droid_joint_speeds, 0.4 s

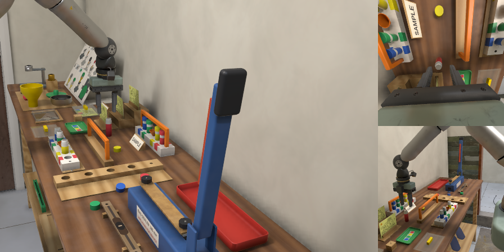R joints 0 40 16 94 -13 49 -68, 585 111 107, 0 0 -100, -100 0 0, 44. Torso joints 482. Base. Camera 191 -1245 537, 45 83 -33, 88 -47 5

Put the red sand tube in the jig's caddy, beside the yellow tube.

[-0.03, 0.06, -0.01, -0.06, -0.01, 0.00, 0.02, 0.60, 0.000, 0.000, 0.000, 0.000]
